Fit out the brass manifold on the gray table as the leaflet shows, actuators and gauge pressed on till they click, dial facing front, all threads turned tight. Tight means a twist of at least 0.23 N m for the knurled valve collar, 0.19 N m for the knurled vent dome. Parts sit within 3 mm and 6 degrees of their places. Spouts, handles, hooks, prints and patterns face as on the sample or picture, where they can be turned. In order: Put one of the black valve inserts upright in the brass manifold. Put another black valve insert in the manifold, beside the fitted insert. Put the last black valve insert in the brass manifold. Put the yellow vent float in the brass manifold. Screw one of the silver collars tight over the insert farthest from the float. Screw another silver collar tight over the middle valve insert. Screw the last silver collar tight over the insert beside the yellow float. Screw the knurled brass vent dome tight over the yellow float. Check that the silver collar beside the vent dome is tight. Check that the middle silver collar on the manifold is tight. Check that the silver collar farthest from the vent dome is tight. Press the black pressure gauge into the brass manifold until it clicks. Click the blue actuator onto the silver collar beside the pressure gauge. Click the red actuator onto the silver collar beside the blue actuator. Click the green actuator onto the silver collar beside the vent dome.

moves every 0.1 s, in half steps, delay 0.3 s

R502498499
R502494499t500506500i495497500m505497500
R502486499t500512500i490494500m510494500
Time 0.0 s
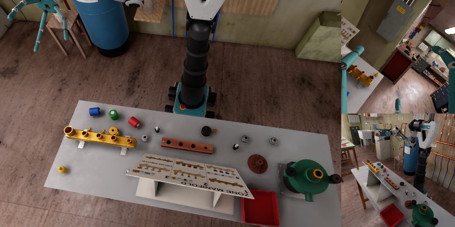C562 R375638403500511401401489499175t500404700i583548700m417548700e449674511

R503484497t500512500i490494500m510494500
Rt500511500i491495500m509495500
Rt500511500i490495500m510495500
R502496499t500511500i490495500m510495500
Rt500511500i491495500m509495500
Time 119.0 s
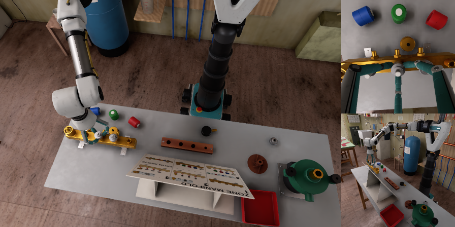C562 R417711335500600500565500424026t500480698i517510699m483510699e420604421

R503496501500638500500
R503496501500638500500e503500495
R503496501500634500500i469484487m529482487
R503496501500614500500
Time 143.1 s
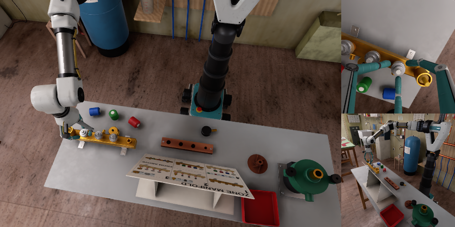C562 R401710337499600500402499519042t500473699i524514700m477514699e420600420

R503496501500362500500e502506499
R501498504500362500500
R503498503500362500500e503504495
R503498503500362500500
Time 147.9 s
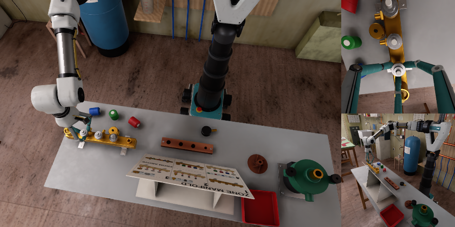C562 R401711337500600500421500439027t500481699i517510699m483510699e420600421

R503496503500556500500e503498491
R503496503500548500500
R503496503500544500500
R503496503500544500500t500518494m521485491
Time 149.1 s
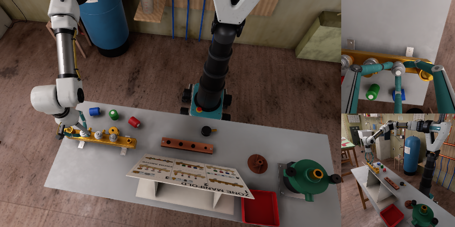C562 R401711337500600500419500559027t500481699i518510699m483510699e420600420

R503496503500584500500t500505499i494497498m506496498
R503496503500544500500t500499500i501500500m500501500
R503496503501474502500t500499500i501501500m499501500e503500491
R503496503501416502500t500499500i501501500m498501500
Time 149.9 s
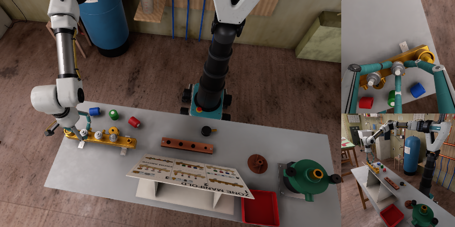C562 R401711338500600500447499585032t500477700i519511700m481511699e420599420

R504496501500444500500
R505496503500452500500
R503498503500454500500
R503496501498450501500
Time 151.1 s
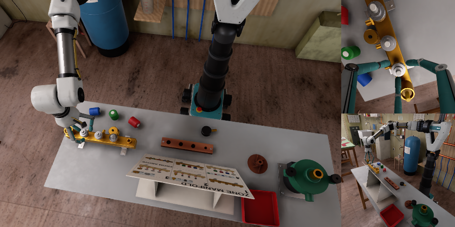C562 R401711337500600500420500439043t500472700i525514700m476514699e420600421

R501496502498362501500
R503496501498362501500
R503496503501362502500e503504495
R503496503501362502500
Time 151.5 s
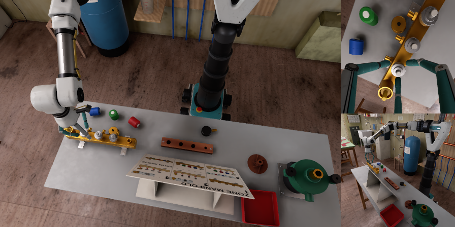C562 R401711338500600500491500400043t500472700i525514700m476514699e420601421

R503496503501362502500
R503496501500362500500e504502492
R503498501500362500500
R503498501500362500500
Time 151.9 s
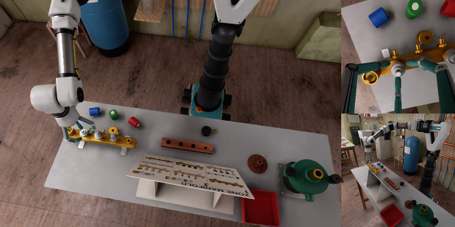C562 R401711338500600500568500426043t500472700i525514700m476514699e420602421

R504496501500362500500
R503496503498362501500e501506496
R503496503498362501500
R503496503498362501500t500503500i497499500m502499500
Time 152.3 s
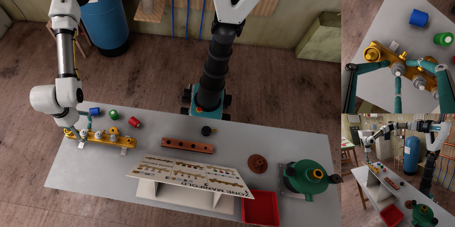C562 R401711337501600500600499500043t500472700i525514700m476514699e420602421

R503496501500362500500t500505500i495497500m504498500e504502492
R503496501500370500500t500505500m504498500
R503496501500408500500t500505500i495497500m504498500
R504496501498452501500t500505500i495497500m504498500
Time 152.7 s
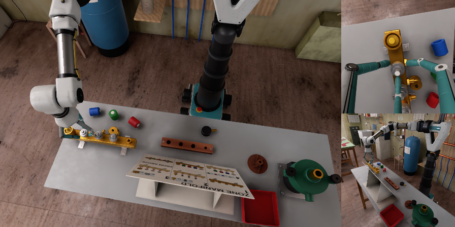C562 R401711338500600500567499574042t500473700i524514700m476514699e420603421

Rt500505500i495497500m504498500
Rt500501500i499499500m501500500
Rt500508497i490494496m509495497
R503498503500508500500t500515494i481489492m517490493
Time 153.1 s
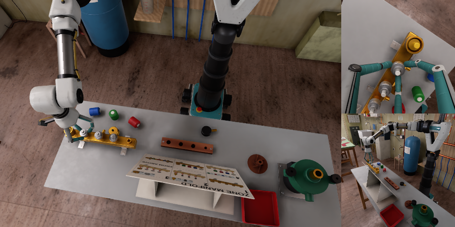C562 R401711337500600501513499599031t500478700i519511700m481511700e420603421

R503498503500546500500t500523491i472483487m527484488
R503496503500590500500t500524492i470482487m528483488e503498489
R503496503502624499500t500523492i470483487m528483488
R503496503502634499500t500516495i479488492m519488493
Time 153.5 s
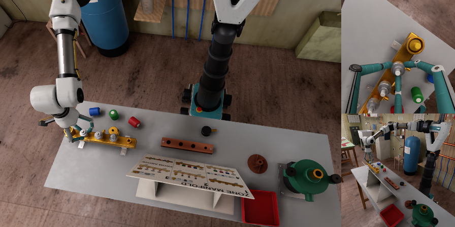C562 R401711337500600500514500599027t500480699i517510699m483510699e420603422

R503496503500638500500
R503496503500638500500t500518494i476486490m522486491e501502497
R503496503500638500500t500516495i479488491m519488492
R503496503500638500500t500518494i476486490m522486491
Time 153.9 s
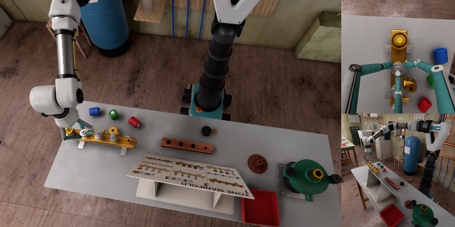C562 R401711337501600501568499573027t500480699i517510699m483510699e420602421

R505496503500638500500t500521493i473485488m525485489e502498493
R503496503500638500500t500519494i476486490m523486491
R503496503502638499500t500521493i473484488m525485489
R503496503502640499500t500523492i471483487m528483487e504498492
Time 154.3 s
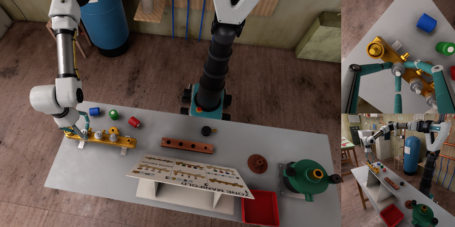C562 R401711337501600500600499499027t500480699i517510699m483510699e420602421

R505496503500640500500t500516495i479487492m520488492
R505496503500638500500t500518494i477486490m523486491
R503496503500638500500t500520493i474484488m526485489
R503496503500638500500t500518494i476486490m523486490e503500495
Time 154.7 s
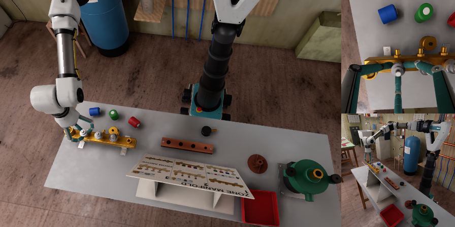C562 R401711337501600500566500425026t500481699i517510699m483510699e420602421

R503496503500638500500t500520493i473484488m525484489
R505496503500634500500t500515496i478488492m519487493
R503496503500614500500e503498491
R503496503500590500500
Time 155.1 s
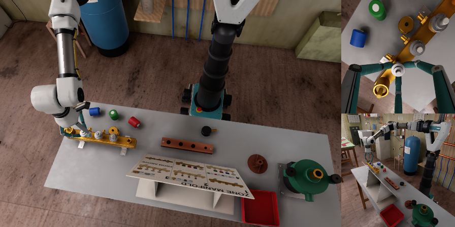C562 R401711337500600500489500401027t500481698i517510699m483511699e420601421

R503496503500572500500m519487492
R503496503500564500500
R503496503500550500500
R503496503500536500500
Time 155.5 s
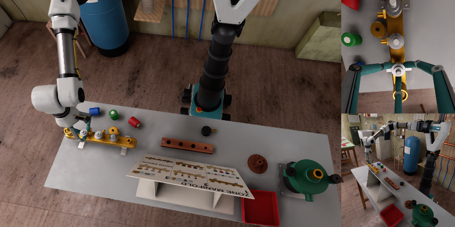C562 R401711337500600500427499432027t500481699i517510699m483511699e420600421

R503496503500524500500
R503496503500522500500
R503496503500520500500
R503496503500520500500
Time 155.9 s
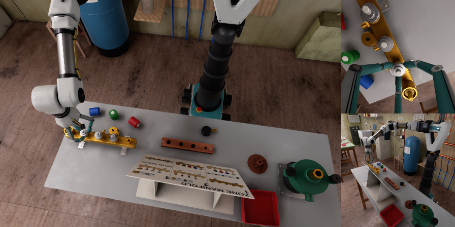C562 R401711337500600500409500458027t500481699i517510699m483511699e420600421

R503496503500520500500
R503496503500522500500
R503496503500522500500
R503496503500522500500e503498491
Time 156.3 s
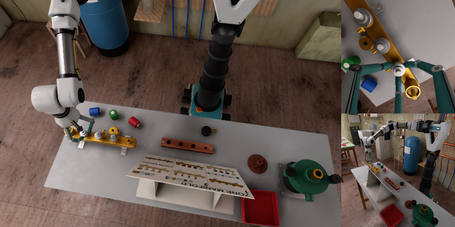C562 R401711337500600500405500470027t500480699i517510699m483511699e420601421

R503496503500520500500
R503496503500522500500t500516495i476487490m520485492
R503496503500534500500t500519494i473486489m523484490
R503496503500546500500t500520493i472485487m524483489
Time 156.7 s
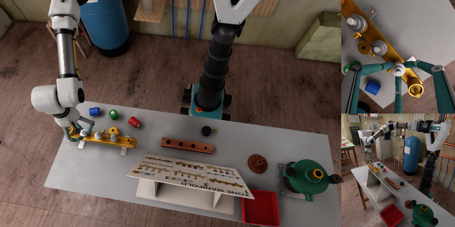C562 R401711337500600500401500485027t500480699i518510699m483511699e420600420

R503496503500546500500t500522492i469483486m527482487
R503496503500536500500t500515495i477488491m518486492
R503496503500526500500t500516495i476488490m519485492
R503496503500522500500t500519494i473487489m522484490
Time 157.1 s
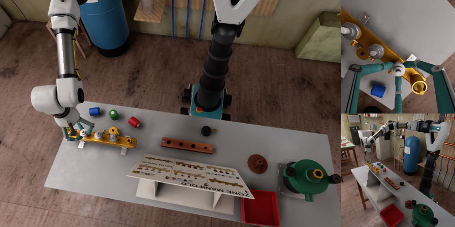C562 R401711337500600500400500502027t500480699i517510699m483510699e420600420

R505496503501520502500t500521493i470485487m525482489
R505496503501522502500t500522492i468484486m526481488
R503496503500522500500
R503496503500522500500t500522493e503500491
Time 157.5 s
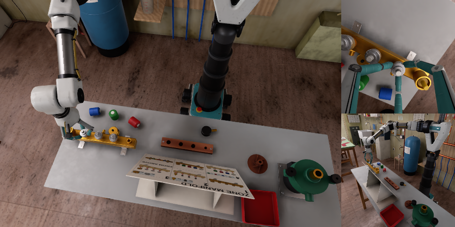C562 R401711337500600500402500521027t500480699i518510699m483510699e420600420

R503496503500520500500
R503494503500520500500
R503496503500522500500
R503496503500522500500
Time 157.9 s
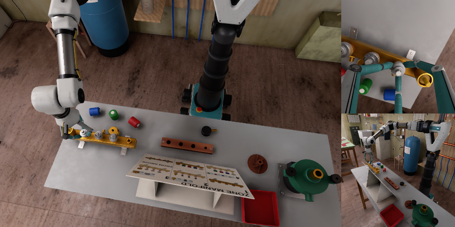C562 R401711337500600500406500533026t500481699i518510699m484510699e420600420

R503496503500522500500
R503496503500522500500
R503496503500522500500i468486486m525480488
R503496503500522500500
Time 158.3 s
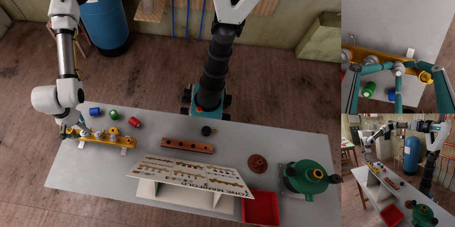C562 R401711337500600500411500545026t500480699i518509699m484510699e420600420

R503496503500522500500
R503496503500522500500
R503496503500522500500i467487486m524479488
R503496501500522500500e504500492
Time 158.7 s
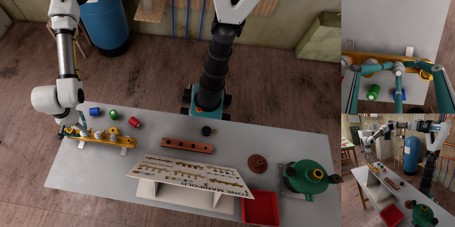C562 R401711337500600500417500556026t500480699i518509699m484511699e420600420

R503496501500522500500
R503496503500496500500t501522493i466489486m523478488
hold
hold
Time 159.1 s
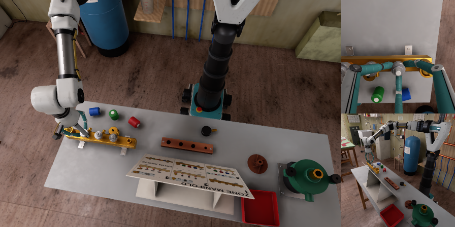C562 R401711338500600500425500566026t500480699i518508699m485511699e420600420

hold
hold
Rt500515496i478492492m516486493
R503496503t500503499i495498499m504497499
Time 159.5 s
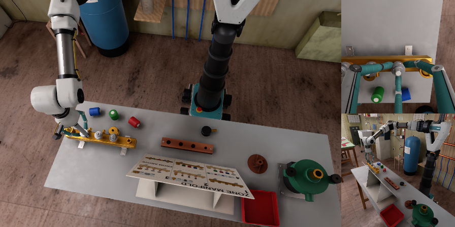C562 R401711337500600500423500564026t500480699i518510699m484510699e420600420

Rt500499500i501500500m499500500
R503496501t500499500i501501500m498500500
Rt500499500i501501500m498500500
Rt500498500i501502500m498501500
Rt500495500i504503500m495503500
Rt500494500
Rt500497500
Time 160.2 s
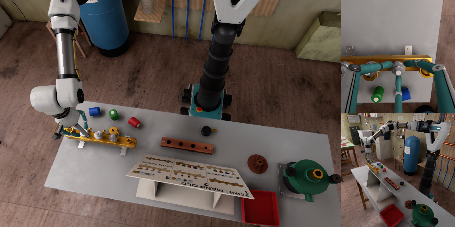C562 R401711338500600501423500564031t500478699i520510700m482511699e420600420

Rt500499500m498500500
Ri500501500
hold
hold
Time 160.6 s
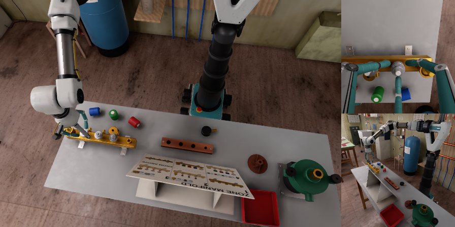C562 R401711337500600501423500564042t500472699i524513700m476514699e420600420

R505496503500502500500
R505494503
R503488503
R503480503499500503500
R504470505497496503500
R507462508494490506500
R511456515490484509500
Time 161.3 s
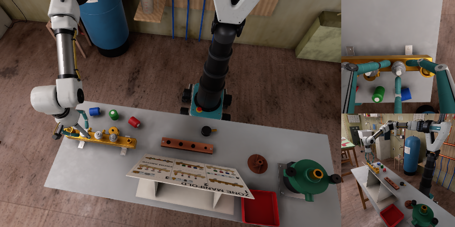C562 R401710338500600501424500565043t500472699i524514700m476514699e420599420

R513454519488476515500
R516456524485470518500
R519460525483466520500
R522462529482464523500
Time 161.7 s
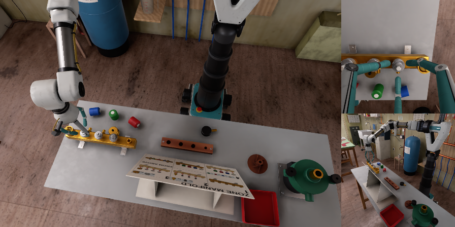C562 R401705338497600497421499561043t500472699i524514700m476514699e418598425

R523466530485462524500t500496501i504502500m496502501
R525470532487462525500t500492501i507504500m493504501
R528476533490462527500t500493500m494504500
R531484536492462526500
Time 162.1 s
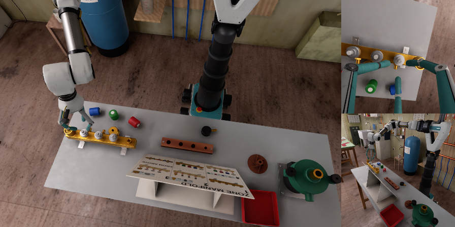C562 R403698341487598486411494545043t500472699i524514700m476514699e415597439

R532490540495460525500
R533494544499460523500
R536498545502460525500
R539500542504460524500
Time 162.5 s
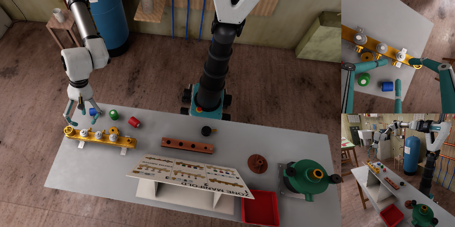C562 R407694346476594475405482524058t500465700i531518700m470518699e414599452

R542500539507458521500
R545498534510458518500
R547496527511458515500
R547498516513456515500
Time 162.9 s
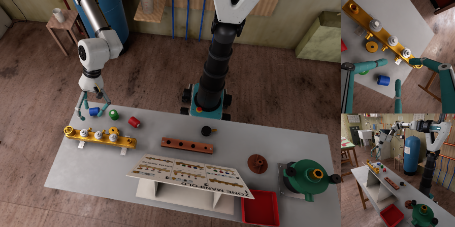C562 R412693353469590469405468501058t500465699i531518700m469518699e414602461

R548500505513456513500
R545504496515456512500
R539512489516456510500
R530522488518458509500
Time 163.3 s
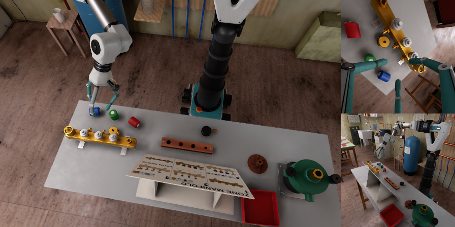C562 R419693358468589466412459474058t500465699i531518700m469518699e414602465

R521532487519458506500
R513540489520458504500
R508544491520458504500
R506546494521458501500
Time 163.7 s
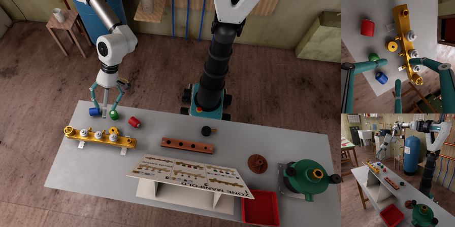C562 R426696356472590467426457449058t500465699i531518700m469518699e414602461

R506548494520456502500
R506548494520456502500
R506548494519456500500
R506548494517460501500
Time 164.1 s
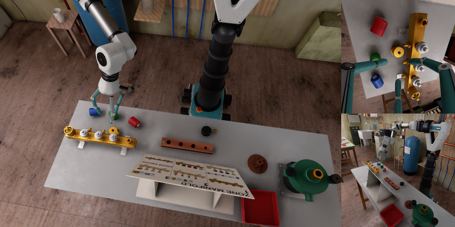C562 R428704355477593472443464427058t500465699i531518700m469518699e414603455

R506548494515464499500
R505546496513470500500
R503538497508476499500
R503530501
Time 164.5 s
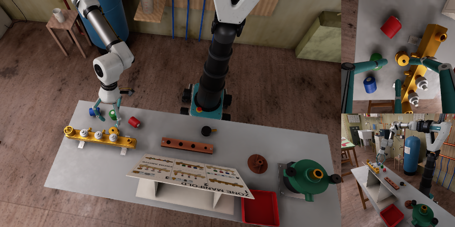C562 R429713353484596478465473410058t500465699i531518700m469518699e414603448

R503520501502494499500
hold
hold
hold
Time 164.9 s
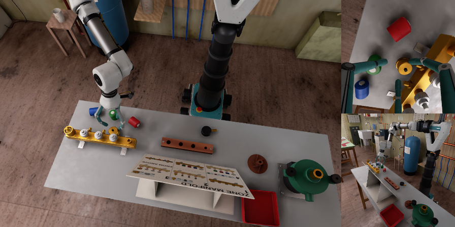C562 R430721353487597481479479405058t500465699i531518700m469518699e415604443

R502502499
R501510497
R497522492501498502500
R497528491t500503500i497498500m502499500
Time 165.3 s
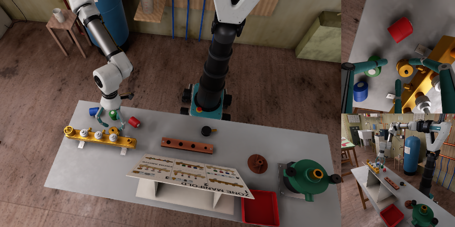C562 R430722353488598482480479404058t500465699i531518700m469518699e415605442

R495526491t500505500i495497500m504498500
R496520493
Rt500505500i495497500m504498500
R502504499t500501500i498499499m501499500
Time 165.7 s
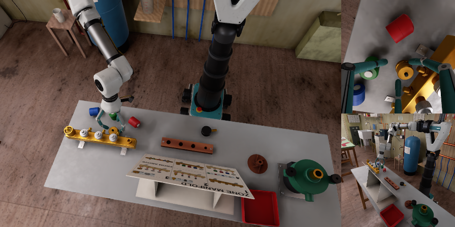C562 R429726351487598482480480404056t500466699i530517700m470517699e415606439

R503498501500502500500t500505499i493496498m506496499
Rt500509498i487493496m512493497
Rt500513497i482490495m517490495
Rt500509497i484492495m516492495
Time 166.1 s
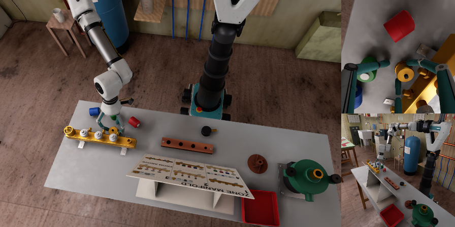C562 R428729351487598482481480404046t500471699i526514699m473515699e416607437

Rt500493502i501504501m501503501
Rt500489503i502507501
Ri502508502m502506502
Rm503504501
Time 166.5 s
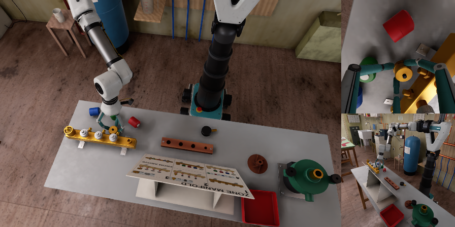C562 R428729351487598482480480404032t500483696i523508698m475509698e416607437

R505498503i499504501m503503500
R511498509i498502500
R520498517
R526498523i498499500m504500499
